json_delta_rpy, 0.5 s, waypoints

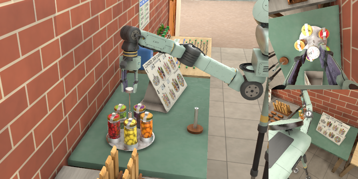R 788 292 266, 1 7 -100, 98 -19 0, 38. Base. Camera 470 1600 848, 20 -89 -40, -98 -22 -1

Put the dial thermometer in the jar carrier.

{"arm": {"position": {"x": -0.1, "y": 0.7, "z": -46.0}, "rotation": {"roll": 0.0, "pitch": 0.1, "yaw": 0.0}, "grip": 0.24}, "base": {"forward": 0.1, "left": -0.2, "turn_left": 0.0}}
